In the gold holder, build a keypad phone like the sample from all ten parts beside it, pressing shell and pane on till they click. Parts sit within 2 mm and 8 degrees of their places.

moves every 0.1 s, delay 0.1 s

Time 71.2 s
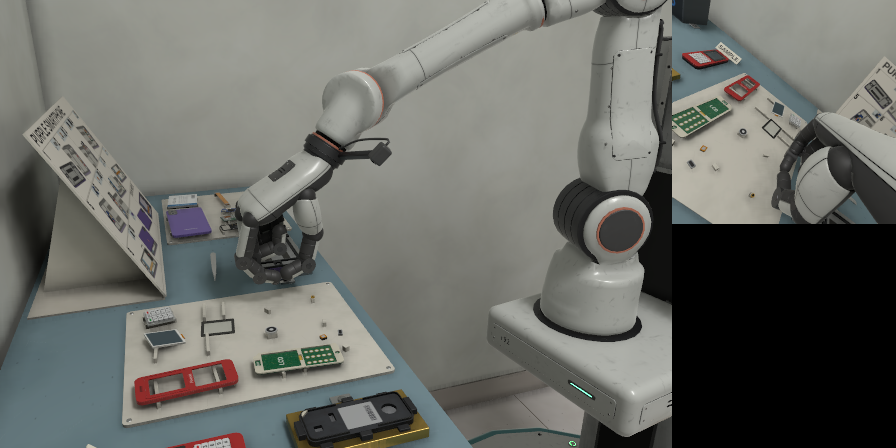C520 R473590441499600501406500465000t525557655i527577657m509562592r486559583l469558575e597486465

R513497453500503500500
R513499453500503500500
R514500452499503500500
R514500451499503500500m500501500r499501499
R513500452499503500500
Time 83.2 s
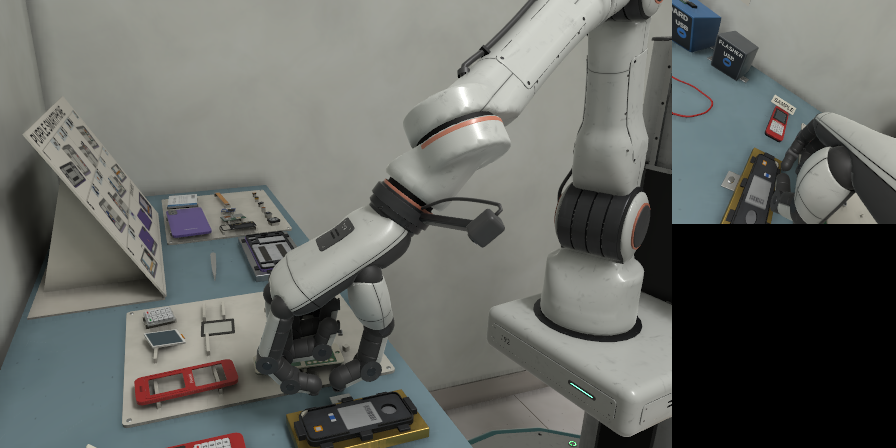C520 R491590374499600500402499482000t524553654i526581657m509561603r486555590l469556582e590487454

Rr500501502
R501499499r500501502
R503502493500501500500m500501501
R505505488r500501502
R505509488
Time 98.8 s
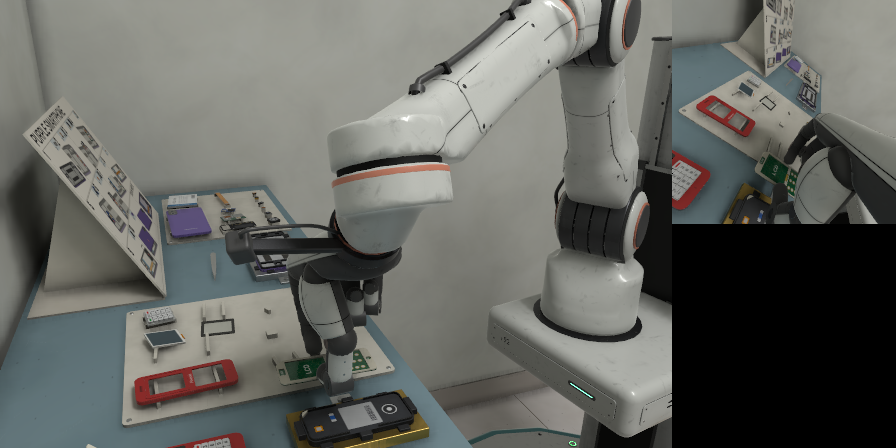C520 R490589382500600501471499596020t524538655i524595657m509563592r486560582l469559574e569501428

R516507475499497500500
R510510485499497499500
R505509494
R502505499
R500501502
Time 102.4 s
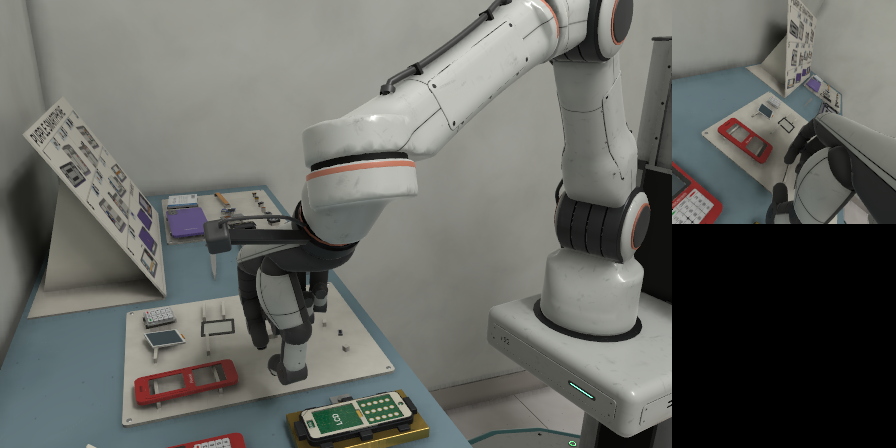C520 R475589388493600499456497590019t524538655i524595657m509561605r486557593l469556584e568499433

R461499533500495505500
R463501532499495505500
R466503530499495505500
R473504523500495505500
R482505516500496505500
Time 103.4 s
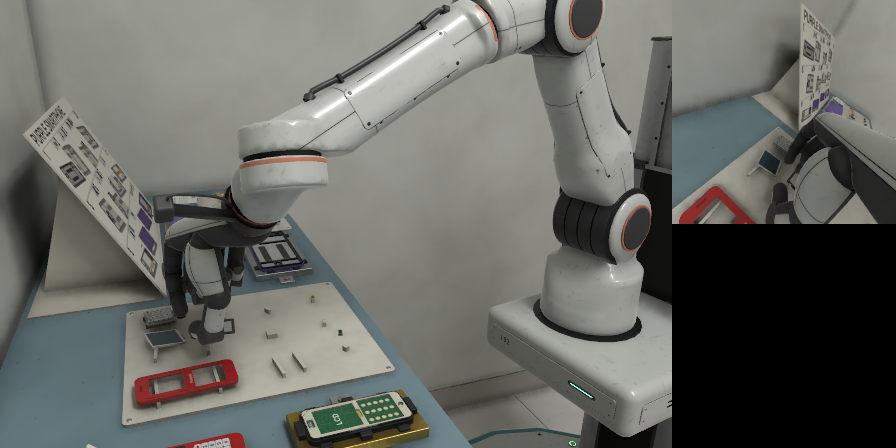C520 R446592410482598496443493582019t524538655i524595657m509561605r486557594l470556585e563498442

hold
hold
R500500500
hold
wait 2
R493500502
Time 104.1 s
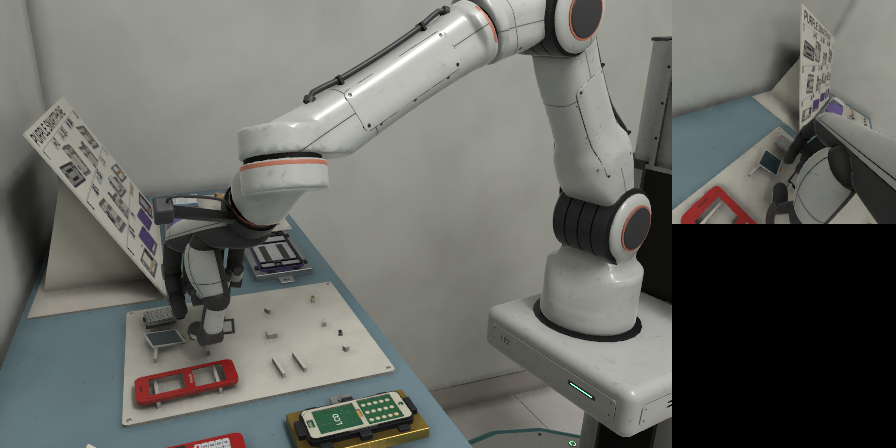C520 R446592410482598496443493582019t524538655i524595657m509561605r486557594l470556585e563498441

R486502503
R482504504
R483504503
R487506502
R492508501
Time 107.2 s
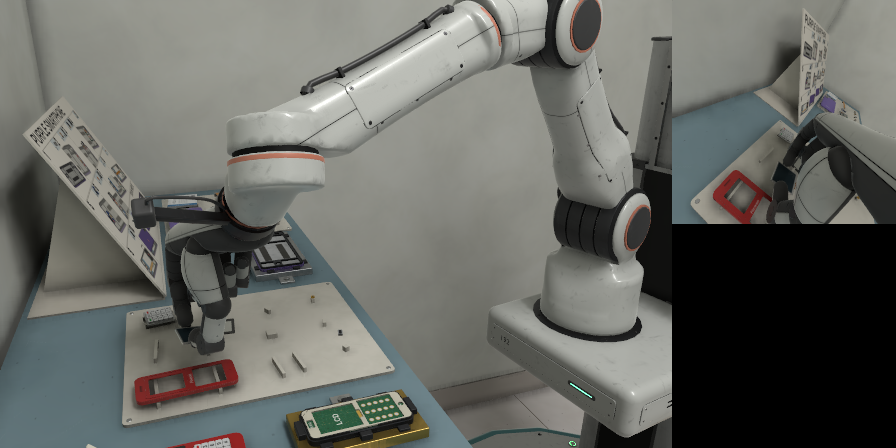C520 R452589399486599498450494586015t524540655i525590657m509563592r485559582l469559574e561501436

R542500469500505496500
R541500470500504496500
R540500470500504495500
R541501468500505495500
R540501470500505496500
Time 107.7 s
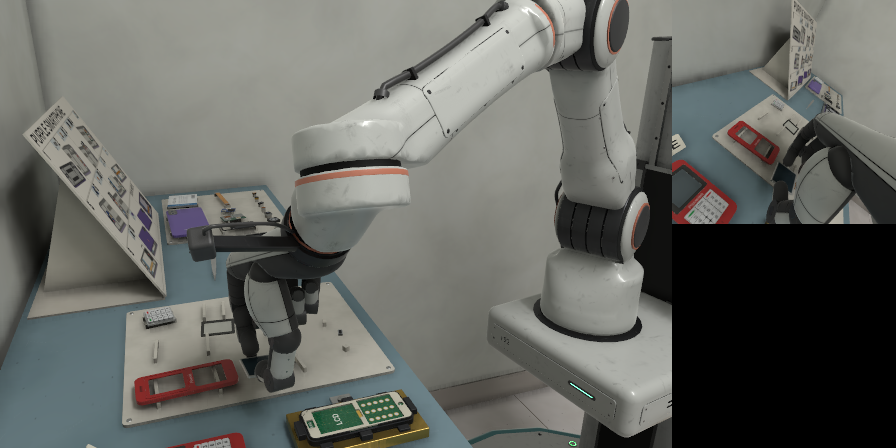C520 R474589382492600500457496590015t524540655i525590657m509563592r485559582l469559574e566501429

R538501472500504496500
R533502476500504496500
R524507483500505495500
R515512489499504495500
R506510496499502497500
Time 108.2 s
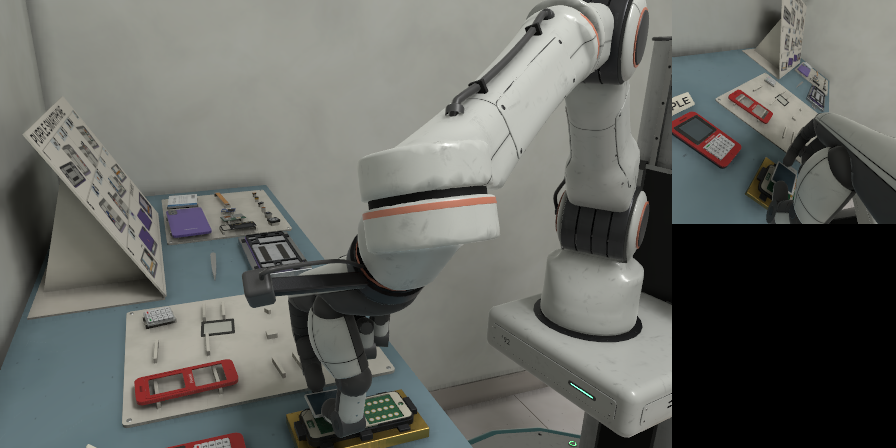C520 R491591370497600501464498593015t524540655i525590657m509563592r485559582l469559574e568505422

R502506500
hold
hold
hold
hold
hold
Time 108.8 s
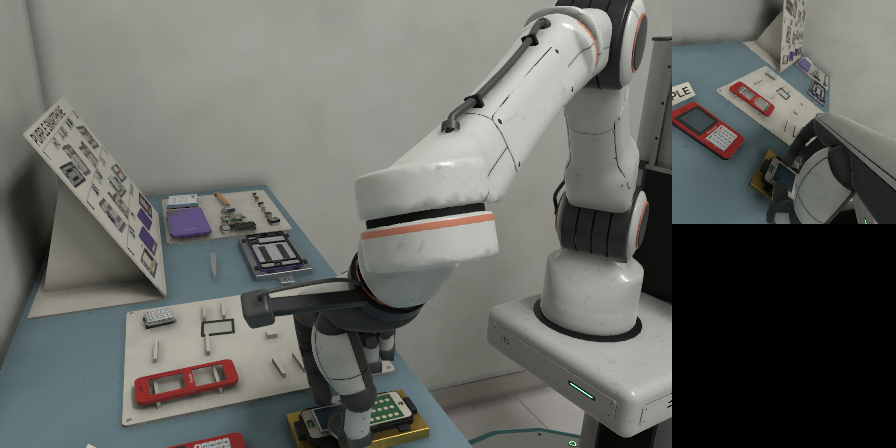C520 R492594368500600501466499594015t524540655i525590657m509563592r485559582l469559574e568506420

hold
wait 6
R500499502
hold
hold
hold
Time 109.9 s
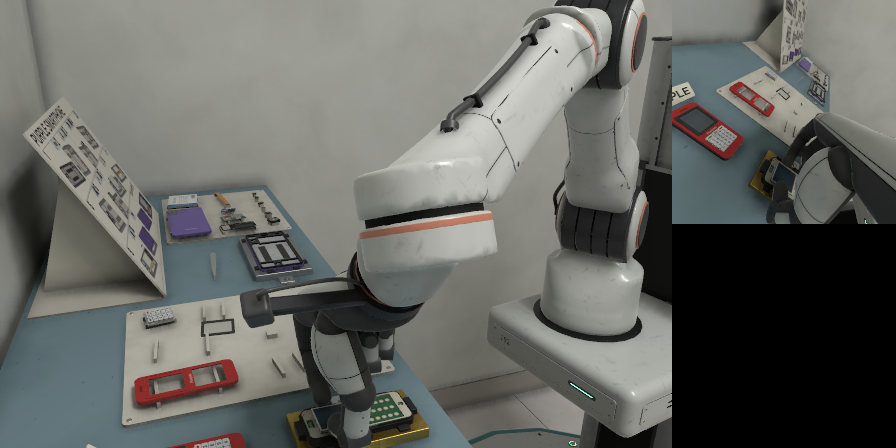C520 R492594368500600501466499594015t524540655i525590657m509563592r485559582l469559574e568506420

Rt500502499i500498499
Rt501500500i500499500
R501497501t500499500i500501500
R501493501t500498500i500502500
R500489508500497500500
R499488520500492500500t500501500i500502500m500499505r500498504l501498503
R498490533500488500500t500508500i501494500m500499514r500498512l501497511
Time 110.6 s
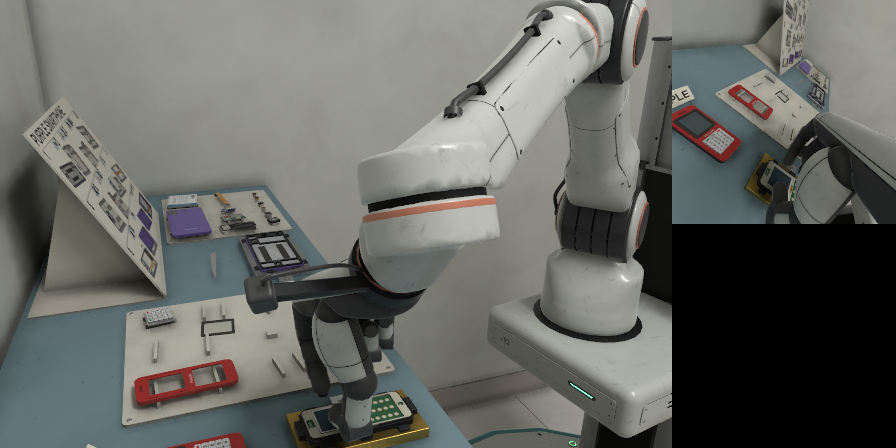C520 R492591371500600501463499593017t524539655i525592657m509563592r485559582l469559574e568504422

R498494542500486500500t500514500i501489500l501497510
R498497547500486500500t500503499i500498499m500500507r500500506l500499506
R498498549500486500500t500498500i500499500m500500502r500500502l500500502
R498498549500486501500t500499500i500496500
R498499549500486501500i500496500
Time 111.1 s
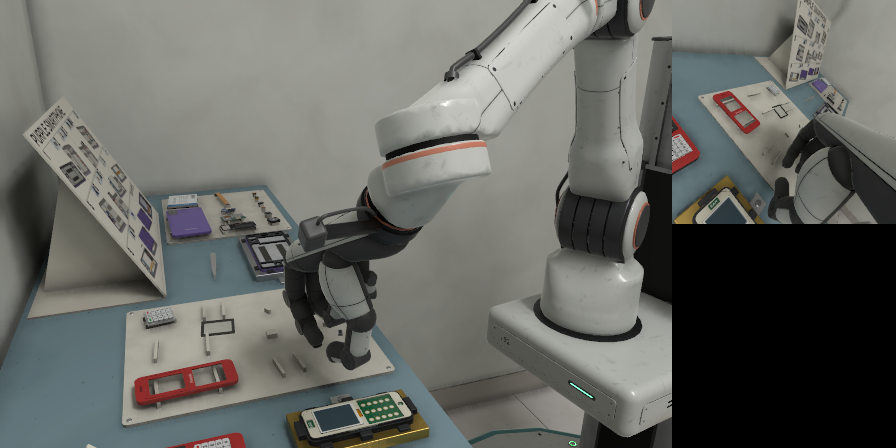C520 R491589391501600500442500581007t524546654i525587656m509562605r486557593l469555584e579492441

R498499549501487500500t500505500i501495500
R497499549501487500500t500505500i500498500
R497498548501486501500t500504500
R497498549501486501500t500501499i500498499m500500499r500500499l501500499
R498500548501487501500t500501500i500499500m500501500r501500500l501500500
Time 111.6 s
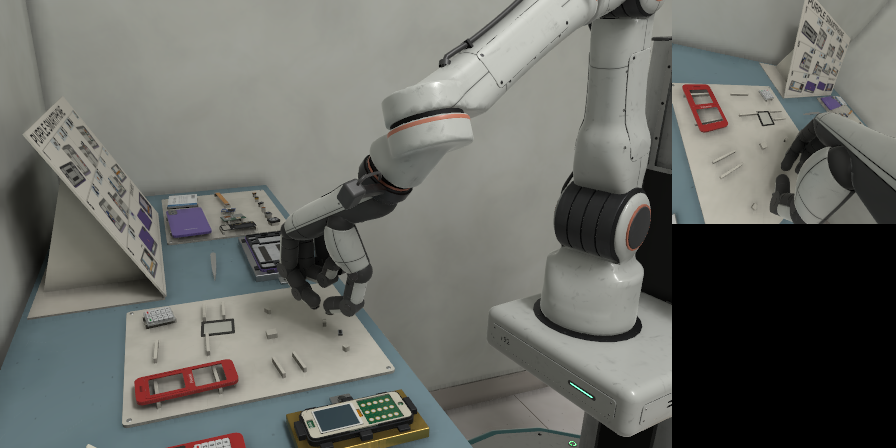C520 R489589419501600500421500561000t525551655i526581657m509561606r486557594l470556585e593486460

R498502548500486501500t500500499i500498499r500500499l500500499
R498503541500486501500t500503499i500497499m500500497r500501497l500501497
R498504532501487501500t500501500i500501500m499500500r499500500l500500501
R499503519501490501500r500500501l500500501
R499501508501495501500i500502501m500500502
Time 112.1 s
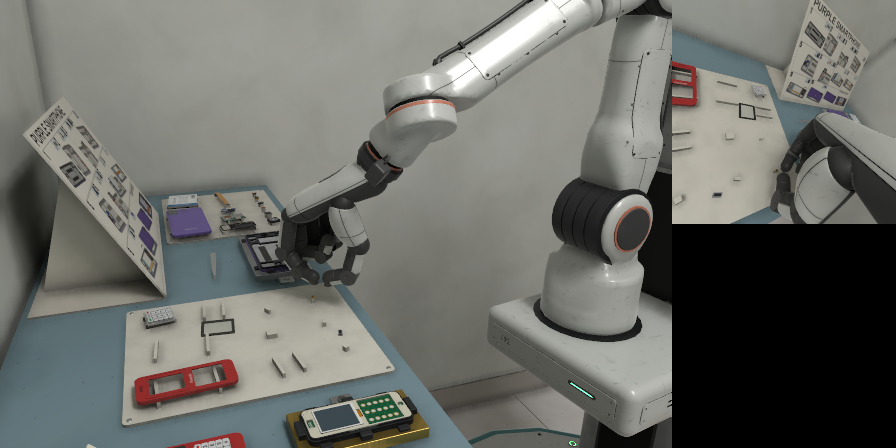C520 R488591439500600500408500540000t525553654i526579656m509562603r486557592l470556583e608486469

Rm500500501
hold
Rl501500500
hold
hold
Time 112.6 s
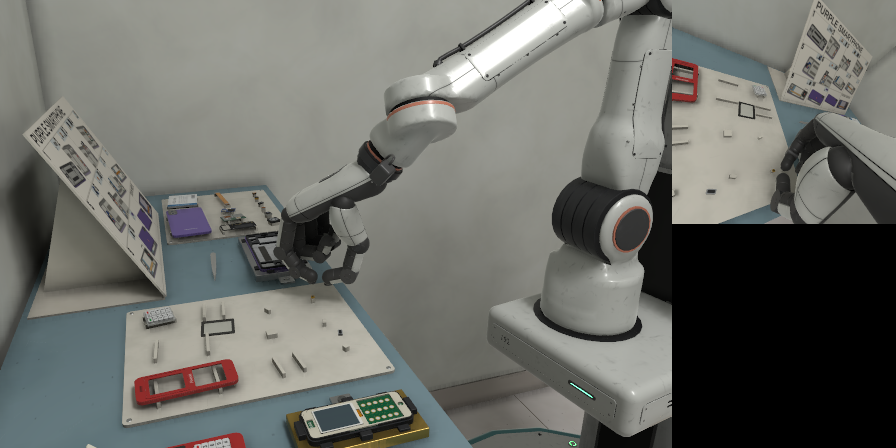C520 R488591441500600501407499536000t525553654i526581657m509562605r486557594l470556585e609487469

R500500500
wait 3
R496503499
R492506497
R492509497
R495510498
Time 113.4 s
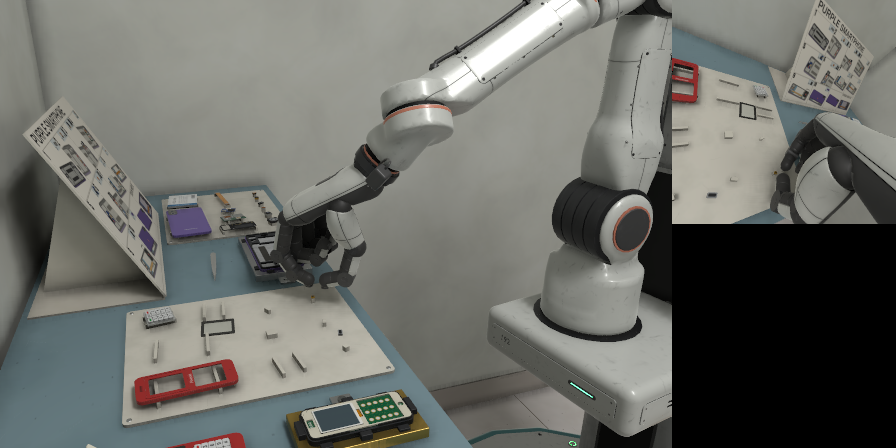C520 R486593440500600501407499536000t525553654i526581657m509562605r486557594l470556585e606486468

R498509499
R500505500
R500502501
hold
hold
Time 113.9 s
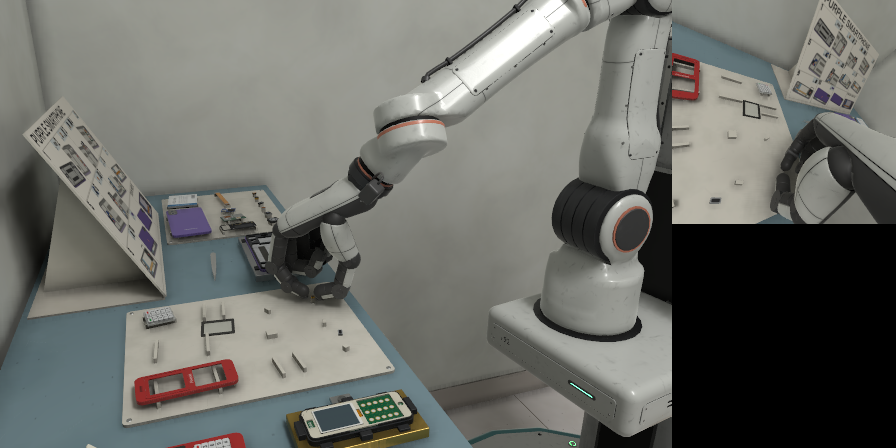C520 R485597440500600501407499536000t525553654i526581657m509562605r486557594l470556585e603486467

Rt500502500i500497499
Rt500505500i500495500
Ri500495500
Rt500504500i501495500
Rt500499500i500499499
Rt500501499i500497498m500500499r500500499l500500499
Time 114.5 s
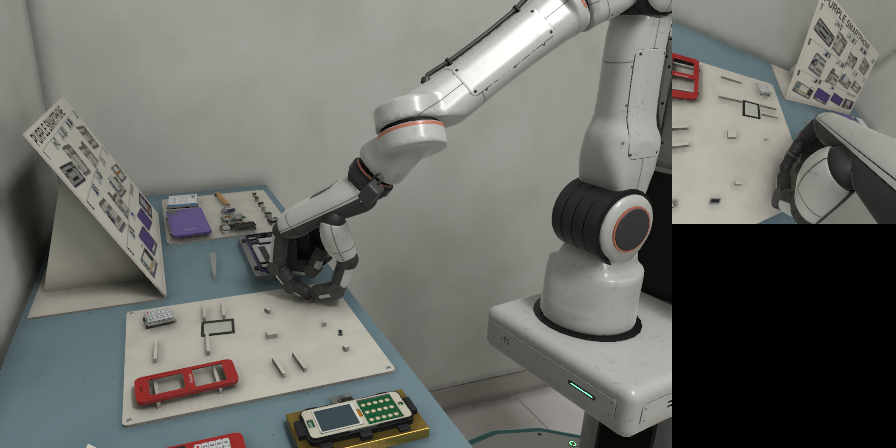C520 R485597440500600501407499536000t525557655i526577657m509562605r486557594l470556585e603486467

Rt500503498i500496497m500500495r500500496l500500496
Ri501496498l501500496
Rm500500495r500500496l501501496
R500499500t500502499i500497499m500500496r500500496l501501496
R500495500m500500496r500501496l500501497
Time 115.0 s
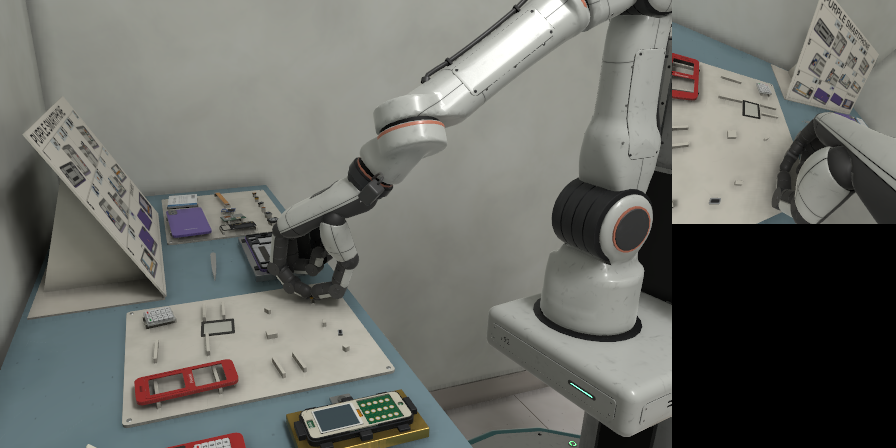C520 R485597440500600501407499536000t524557654i526576657m509562601r486557590l470556581e603486467

R501490499
R503484494500497500500
R506482486500493499500
R511487473500491499500
R515494462500491500500
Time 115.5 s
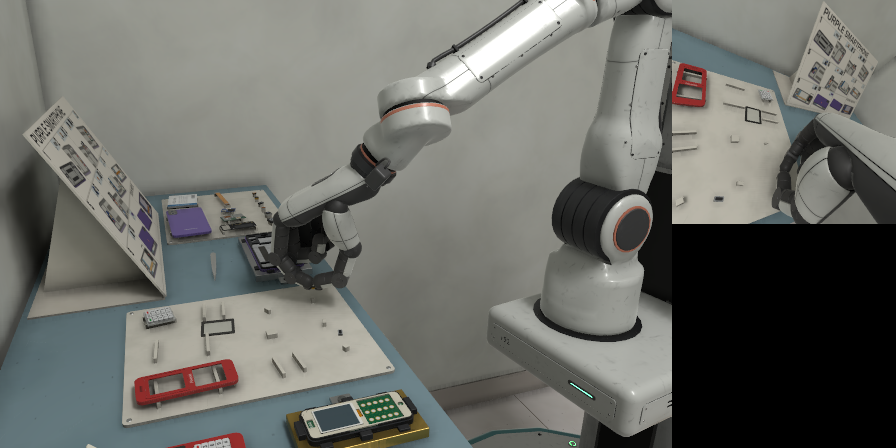C520 R486591437500600501405499531000t524556654i526576657m509562596r486558586l470557578e606486468

R517498456500491500500
R518500453499491500500
R519501453499491499500r499501500
R519501453499491499500t501503499m500501499r499501499
R518500453499491499500i501497498m500501498r500501498l500501499
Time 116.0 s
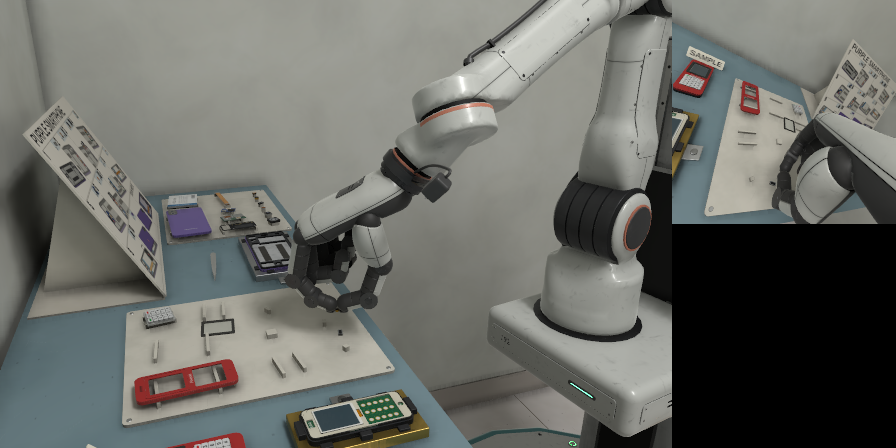C520 R495589414499600502401499515000t524556654i526576657m509562596r486558586l470557578e606486470

R518501453499491499500i501496498m500501497r500501497l500501498
R518501454498491499500t501504498r500501497l500501498
R519500454498491499500m500500498l500500498
R517501457499492499500m500500498r500501498
R515503462499492499500
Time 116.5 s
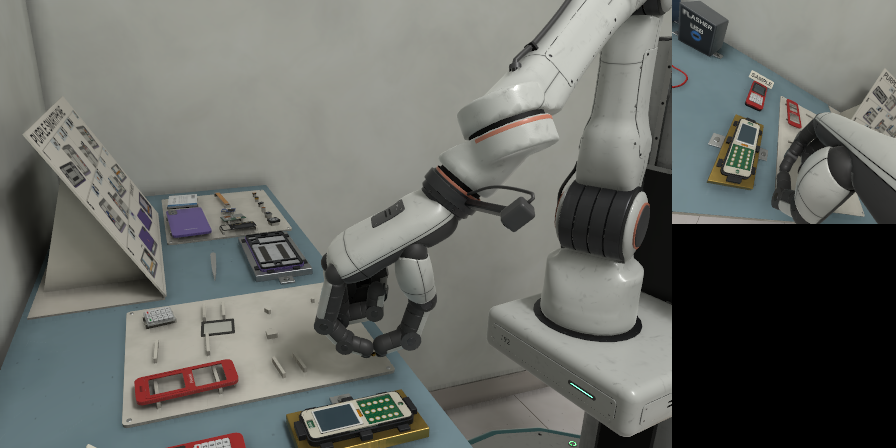C520 R504590391499600502400499501000t525556654i527576657m509563593r486559583l469558575e600486466

R511507472498491499500
R507511483498491499500
R503510493
R500506498499498500500
R500503501t500503499i500497498
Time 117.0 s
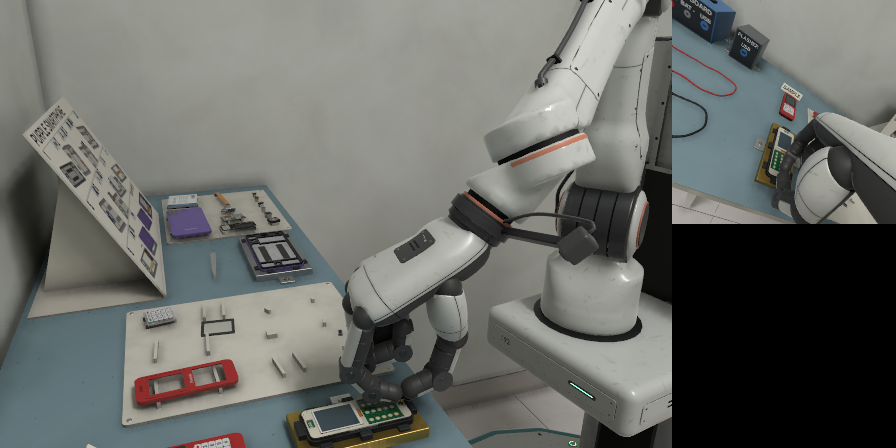C520 R510593375500600501401500485000t525556654i527576657m509563592r486560582l469558574e597486461

Rt500502499m500500502r500500501l501500501
Ri500498499m500500503r500499502l501500502
Rm500499504r500499503
Rl501499502
hold
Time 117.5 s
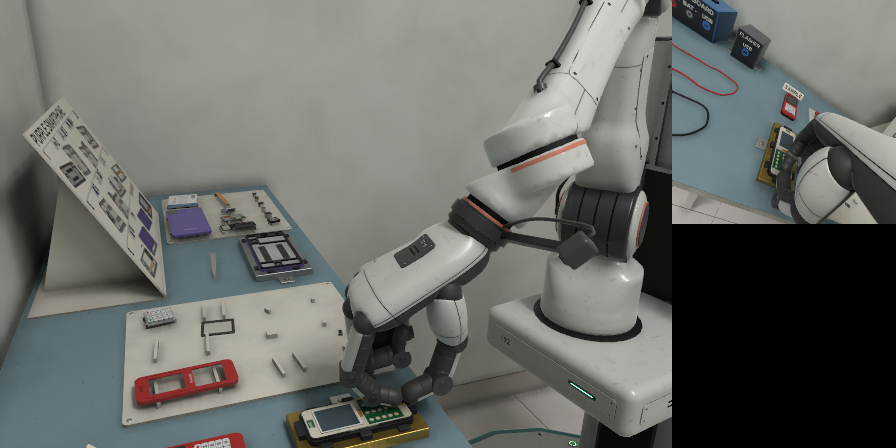C520 R510594375500600501401500485000t525556655i526576657m509563594r486559583l469558576e597486461

hold
Rt500501500i500499500l500501500
Rt500499500i500501500m500500499r500500499l500501499
Rt500498500i500502500
Rt500497500i500503500
Rt500497500i499503500
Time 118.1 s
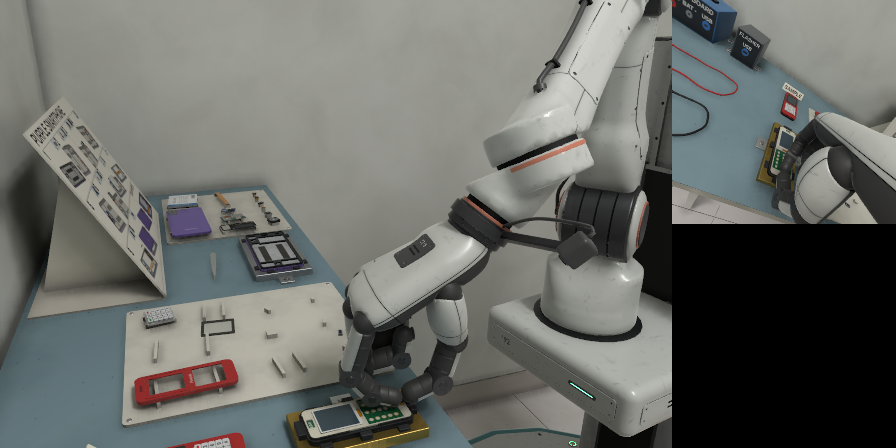C520 R510594375500600501401500485000t524556655i526576657m509562595r486559584l469558576e597486461

Rt500499500
Ri499502500m500500503r500499503l500499502
R500498501m500498505r500499506l500500504
R500495501i500501500m500498505r500499506
R499491501t500499500m500499505r500499506l500500504
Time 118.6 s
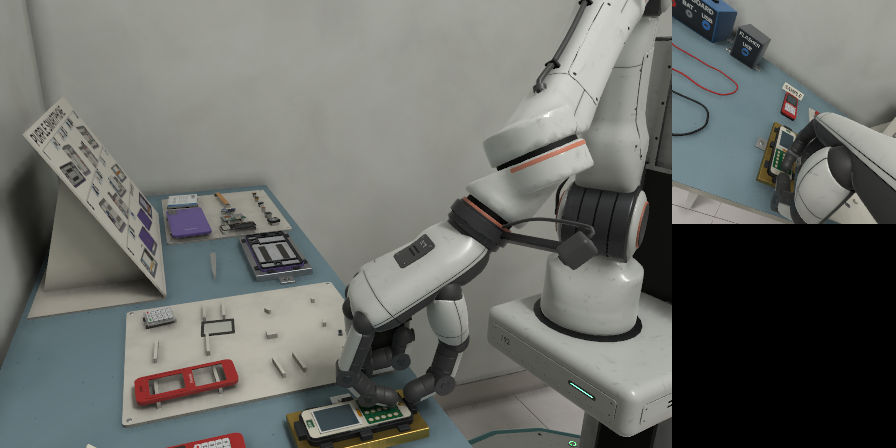C520 R510594375500600501401500485000t524553655i526581657m509561597r486558587l469557578e597486461

R498490505r500500503
R497491509m500500503r500500503
R496495511m499501503l501499502
R496499511
R497501508
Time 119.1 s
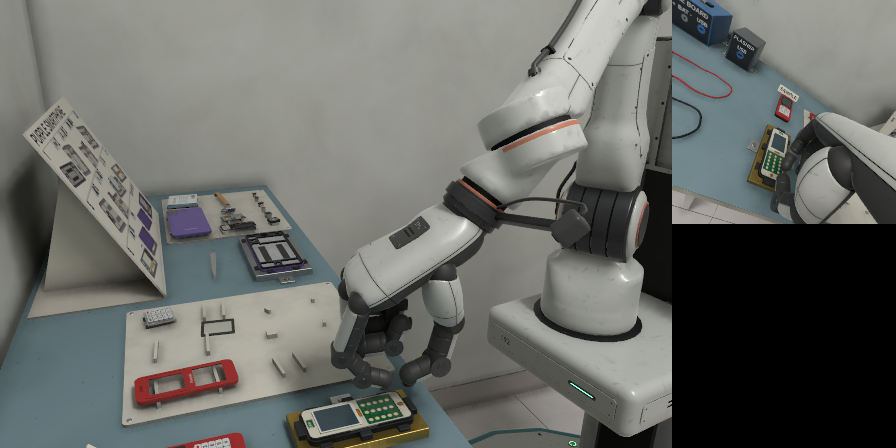C520 R509590377499600500401500485000t524553655i526581657m509560603r486557593l469557582e599486464

Rm500502502l500499501
R500499501
Rm500501501
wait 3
R500498501500501500500
R501497501500508500500
